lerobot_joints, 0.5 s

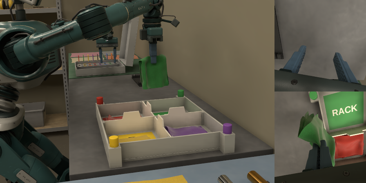R joints 112 38 -96 83 107 -99 45, 508 -200 204, 0 2 -100, 2 -100 -2, 3. L joints 108 74 -97 113 99 -98 -61, 392 349 125, -1 -1 -100, -99 17 1, 60. Torso joints 306. Base. Camera 232 -1376 401, 17 95 -25, 98 -19 -4
{"right_j1.pos": 112.1, "right_j2.pos": 37.7, "right_j3.pos": -95.7, "right_j4.pos": 83.4, "right_j5.pos": 107.0, "right_j6.pos": -99.0, "right_j7.pos": 45.4, "right_grip.pos": 2, "left_j1.pos": 107.8, "left_j2.pos": 74.0, "left_j3.pos": -96.9, "left_j4.pos": 112.7, "left_j5.pos": 99.2, "left_j6.pos": -97.8, "left_j7.pos": -60.5, "left_grip.pos": 54, "t1.pos": 305.9, "forward.pos": 0.0, "left.pos": 0.0, "turn_left.pos": 0.0}

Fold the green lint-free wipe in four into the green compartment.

{"right_j1.pos": 110.2, "right_j2.pos": 41.0, "right_j3.pos": -96.1, "right_j4.pos": 76.3, "right_j5.pos": 103.2, "right_j6.pos": -99.8, "right_j7.pos": 35.2, "right_grip.pos": 5, "left_j1.pos": 107.8, "left_j2.pos": 74.0, "left_j3.pos": -96.9, "left_j4.pos": 112.7, "left_j5.pos": 99.2, "left_j6.pos": -97.8, "left_j7.pos": -60.5, "left_grip.pos": 54, "t1.pos": 305.9, "forward.pos": 0.0, "left.pos": 0.0, "turn_left.pos": 0.0}
